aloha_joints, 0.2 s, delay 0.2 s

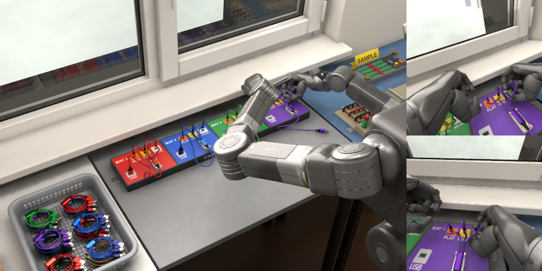R joints 37 15 -24 80 28 -47 43, 648 -100 41, 23 57 -79, 97 -20 14, 0, tips 17 37 106, 19 53 108, 7 43 66, -9 40 59, -21 40 53. L joints 68 22 -76 78 29 -38 73, 650 -10 84, 21 -44 -87, -96 7 -27, 5, tips 18 -33 107, 18 -62 108, 6 -43 74, -10 -40 67, -22 -39 59. Torso joints 243. Base. Camera -462 888 1160, 64 -38 -67, -51 -86 0
[1.182, 0.383, -1.326, 1.358, 0.507, -0.669, 1.268, 0.05, 0.018, -0.033, 0.107, 0.018, -0.062, 0.108, 0.006, -0.043, 0.074, -0.010, -0.040, 0.067, -0.022, -0.039, 0.059, 0.641, 0.262, -0.427, 1.395, 0.492, -0.824, 0.742, 0.00, 0.017, 0.037, 0.106, 0.019, 0.053, 0.108, 0.007, 0.043, 0.066, -0.009, 0.040, 0.059, -0.021, 0.040, 0.053, 0.243, 0.000, 0.000, 0.000]

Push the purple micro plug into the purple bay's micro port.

[1.182, 0.383, -1.326, 1.358, 0.507, -0.669, 1.268, 0.05, 0.018, -0.032, 0.107, 0.018, -0.062, 0.107, 0.006, -0.043, 0.074, -0.010, -0.040, 0.067, -0.021, -0.039, 0.060, 0.720, 0.258, -0.507, 1.395, 0.355, -0.984, 0.728, 0.00, 0.019, 0.049, 0.100, 0.021, 0.042, 0.101, 0.007, 0.044, 0.064, -0.010, 0.042, 0.057, -0.021, 0.041, 0.051, 0.243, 0.000, 0.000, 0.000]
